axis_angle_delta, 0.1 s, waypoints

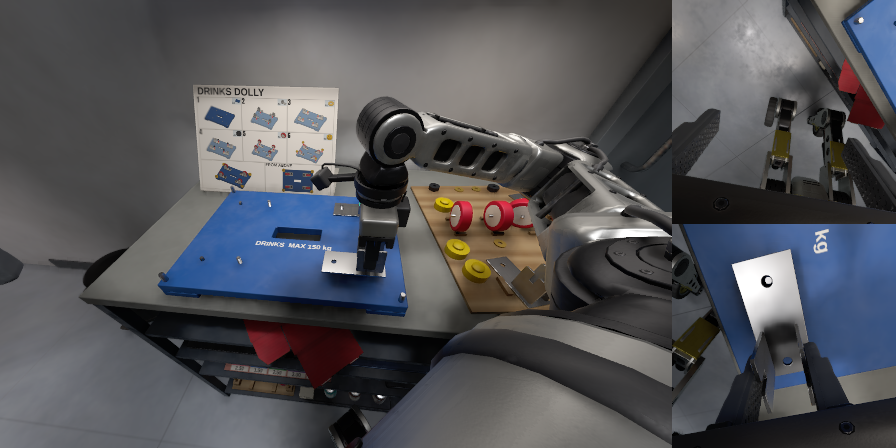R 292 -241 957, 0 0 -100, 77 -64 0, 36. L 359 179 1108, 0 0 -100, 0 -100 0, 110. Base. Head -34 42. Camera 110 -47 1257, 62 -42 -67, -56 -83 0

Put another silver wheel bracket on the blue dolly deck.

right position: 0.0 0.0 -0.2; rotation: 0.68 -0.42 0.60 0.1; gripper: 0.0
left position: 0.0 0.0 0.0
head: 0.4 0.1
